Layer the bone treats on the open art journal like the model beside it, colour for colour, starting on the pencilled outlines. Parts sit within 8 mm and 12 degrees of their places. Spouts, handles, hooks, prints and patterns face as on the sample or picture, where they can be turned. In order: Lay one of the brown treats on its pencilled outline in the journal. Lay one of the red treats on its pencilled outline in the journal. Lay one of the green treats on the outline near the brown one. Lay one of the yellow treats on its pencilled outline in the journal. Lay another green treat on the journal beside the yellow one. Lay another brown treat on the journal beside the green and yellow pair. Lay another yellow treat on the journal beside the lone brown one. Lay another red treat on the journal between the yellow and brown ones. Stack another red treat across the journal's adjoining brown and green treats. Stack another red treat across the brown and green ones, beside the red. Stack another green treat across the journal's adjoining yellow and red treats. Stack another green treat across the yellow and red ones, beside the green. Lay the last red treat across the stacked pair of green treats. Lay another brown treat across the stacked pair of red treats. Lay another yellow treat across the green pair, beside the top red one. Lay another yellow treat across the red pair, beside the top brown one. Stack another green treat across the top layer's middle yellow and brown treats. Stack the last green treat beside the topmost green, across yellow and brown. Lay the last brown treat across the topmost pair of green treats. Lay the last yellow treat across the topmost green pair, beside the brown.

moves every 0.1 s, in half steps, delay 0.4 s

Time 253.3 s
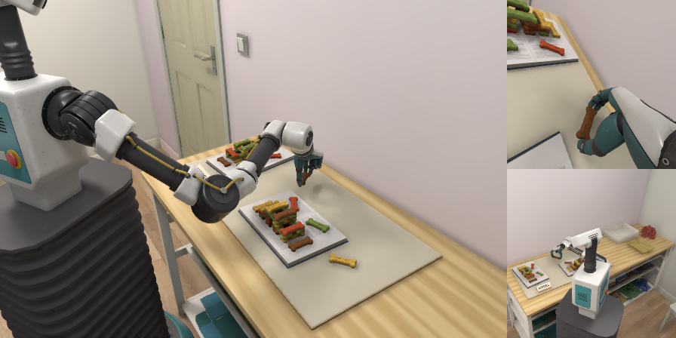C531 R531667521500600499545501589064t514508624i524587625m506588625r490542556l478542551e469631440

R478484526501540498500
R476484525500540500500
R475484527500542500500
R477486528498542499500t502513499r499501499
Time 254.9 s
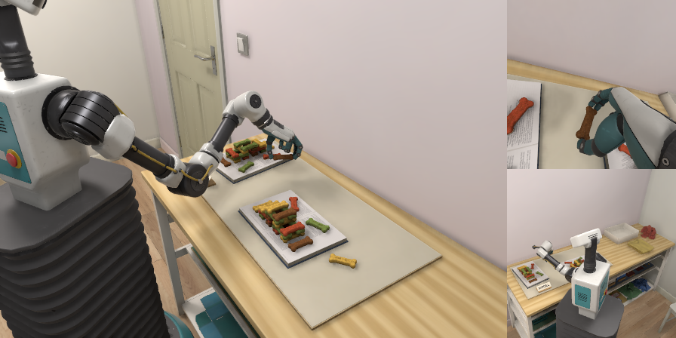C531 R516659542500600500600500501064t515508624i524587625m506588625r489543556l478542551e443644487

R475492527500542500500
R476492525498540499500
R476492525500540500500
R480492523500536500500
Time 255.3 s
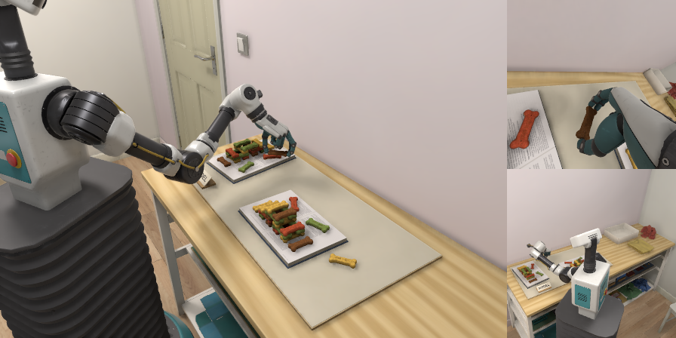C531 R511657547500600500595500469064t515508624i524587625m506588625r489543556l478542551e439639498

R482492519500532500500
R487494513500522500500
R490496508500514500500
hold
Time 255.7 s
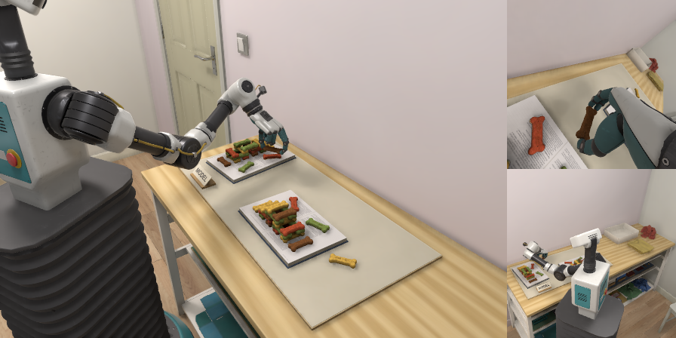C531 R507656553500600500583500444064t515508624i524587625m506588625r489543556l478542551e437632507

R496496502500502500500
hold
hold
R497496498
